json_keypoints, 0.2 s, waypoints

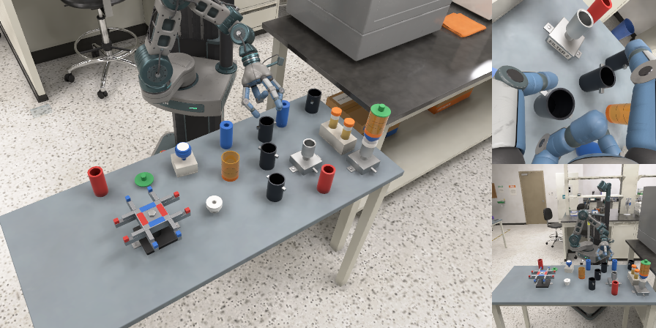R 258 384 129, 57 48 -67, 65 -76 0, 63, tips 0 -41 157, 93 0 158, 0 41 158, 24 0 98. Base. Camera 1386 514 1055, -68 -11 -73, -21 98 4
{"arm": {"points": [190.5, 326.5, 209.7, 231.3, 416.0, 129.3, 285.3, 352.5, 129.2], "thumb": [0.0, -41.0, 157.3], "index": [93.2, 0.0, 157.6], "middle": [0.0, 41.4, 158.0], "ring": [23.6, 0.0, 98.5]}, "base": [0.0, 0.0, 0.000]}

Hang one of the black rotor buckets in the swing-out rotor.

{"arm": {"points": [191.2, 325.3, 193.4, 231.7, 415.0, 113.1, 286.0, 352.0, 113.2], "thumb": [0.0, -40.8, 157.1], "index": [93.1, 0.0, 157.6], "middle": [0.0, 41.8, 158.0], "ring": [23.5, 0.0, 98.9]}, "base": [0.0, 0.0, -0.001]}
